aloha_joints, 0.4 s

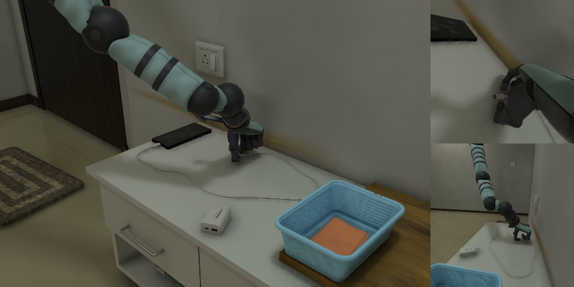R joints 58 33 31 -52 -42 -35, 411 -321 -1, 0 0 -100, 93 36 0, 14, tips 16 26 108, 23 67 110, 5 43 74, -11 41 66, -27 38 59. Torso joints 9. Base. Camera -379 -1063 568, 62 66 -44, 72 -69 -2
[1.007, 0.573, 0.548, -0.915, -0.730, -0.612, 0.14, 0.016, 0.026, 0.108, 0.023, 0.067, 0.110, 0.005, 0.043, 0.074, -0.011, 0.041, 0.066, -0.027, 0.038, 0.059, 0.009, 0.000, 0.000, 0.000]

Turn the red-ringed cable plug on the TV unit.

[1.007, 0.577, 0.533, -0.906, -0.723, -0.624, 0.14, 0.016, 0.026, 0.108, 0.023, 0.067, 0.109, 0.005, 0.043, 0.074, -0.012, 0.041, 0.065, -0.027, 0.038, 0.059, 0.009, 0.000, 0.000, 0.000]
